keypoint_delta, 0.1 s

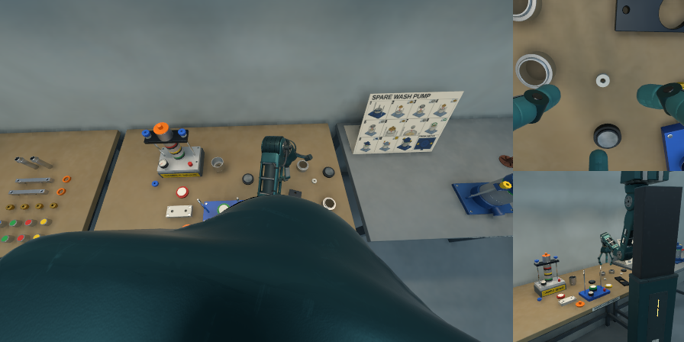R 100 720 374, -1 100 -1, -69 -1 -72, 75, tips 0 -46 153, 40 23 152, -40 23 152. Base. Camera 868, 0 89 45, 100 0 0

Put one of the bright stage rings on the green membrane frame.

R540527525511499499493501505t500500500i500500500m500500500 B500500500
